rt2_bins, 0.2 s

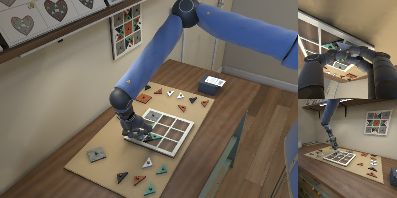R 791 -190 64, -10 -42 -90, 97 14 -18, 1, tips 0 -14 158, 15 13 161, -15 7 158. Base. Camera 445 764 1004, 24 -78 -58, -96 -29 -1

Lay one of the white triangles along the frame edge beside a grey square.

0 121 112 128 139 132 139 255 128 129 127 128 127 127 128 128 128 128 128 128
